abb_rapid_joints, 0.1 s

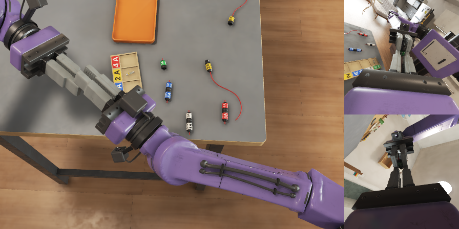R joints 64 63 107 134 -39 32 -58, 512 -53 184, 73 66 20, -67 62 42, 11. L joints 97 7 67 40 61 -132 153, 513 -35 158, -71 -69 -11, -67 62 41, 11. Torso joints 577. Camera 200 -170 769, 36 -4 -93, -11 -99 0
T_ROB_R: MoveAbsJ [63.8,63.2,107.0,134.3,-39.4,32.3,-58.3], vmax, fine, tool0;
T_ROB_R: g_MoveTo 11.5;
T_ROB_L: MoveAbsJ [97.3,6.6,67.5,39.8,60.8,-131.9,152.9], vmax, fine, tool0;
T_ROB_L: g_MoveTo 10.8;
Set_torso [576.9];

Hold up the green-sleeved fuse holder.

T_ROB_R: MoveAbsJ [63.7,63.2,107.0,134.3,-39.4,32.2,-58.3], vmax, fine, tool0;
T_ROB_R: g_MoveTo 26.5;
T_ROB_L: MoveAbsJ [97.3,6.6,67.5,39.8,60.8,-132.0,152.9], vmax, fine, tool0;
T_ROB_L: g_MoveTo 0.0;
